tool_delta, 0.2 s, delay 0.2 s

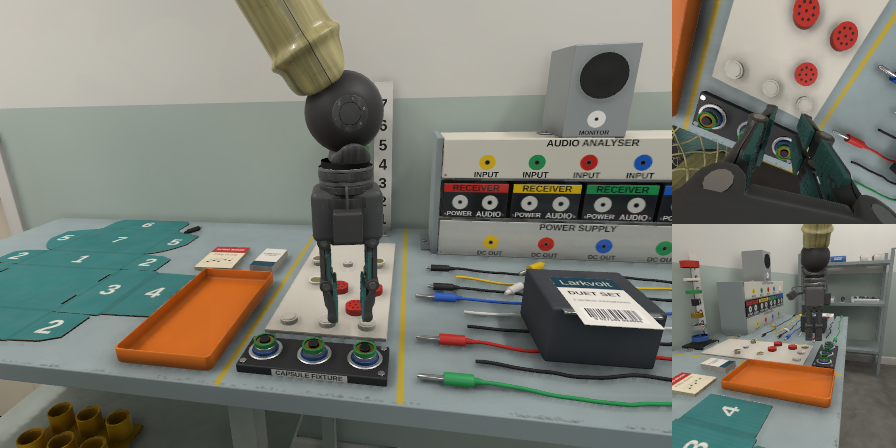R 10 252 451, 1 100 -1, 100 -1 0, 29. Base. Camera 316, -1 31 95, 100 3 0

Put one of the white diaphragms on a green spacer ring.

R597470500500500476500 B500500500
